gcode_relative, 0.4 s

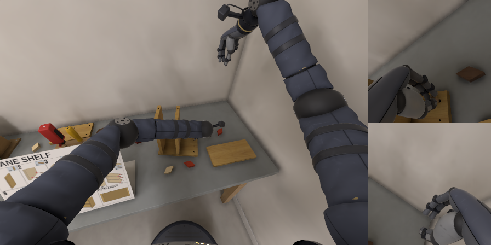R 697 -168 444, 0 0 -100, 97 25 0, 21, tips 15 29 125, 24 64 125, 6 65 126, -10 40 66, -22 39 60. L 586 -62 55, 0 0 -100, -94 -35 0, 0, tips 15 -40 124, 24 -56 125, 6 -53 125, -9 -41 64, -21 -39 58. Base. Head 0 47. Camera 130 0 670, 68 0 -73, 0 -100 0

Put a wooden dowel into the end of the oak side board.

T1 G91 G1 X0.0 Y0.0 Z0.0 A0.0 B0.0 C0.0 S21.2
T2 G91 G1 X1.1 Y1.4 Z-3.7
